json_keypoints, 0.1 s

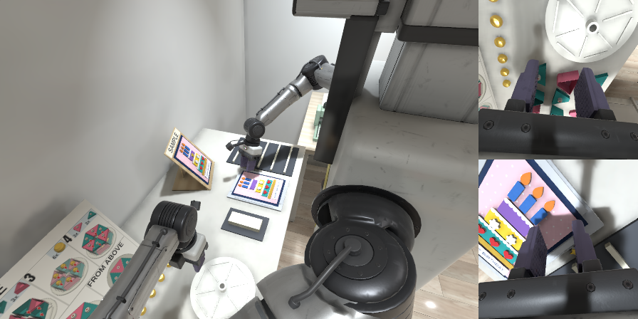R 399 -305 55, 4 36 -93, 86 -49 -15, 33. L 354 193 183, 0 0 -100, -100 -6 0, 44. Base. Camera 111 383 763, 32 -67 -67, -92 -40 -4
{"right": {"points": [393.5, -348.2, 166.7, 375.9, -291.7, 59.0, 421.3, -317.9, 51.0]}, "left": {"points": [353.8, 192.7, 303.4, 321.7, 190.6, 183.4, 385.9, 194.6, 183.4]}, "base": [0.0, 0.0, 0.000]}

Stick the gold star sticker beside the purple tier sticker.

{"right": {"points": [391.8, -379.0, 163.7, 366.7, -319.7, 59.0, 418.3, -330.3, 54.0]}, "left": {"points": [353.9, 192.7, 303.5, 321.8, 190.7, 183.5, 386.1, 194.7, 183.5]}}
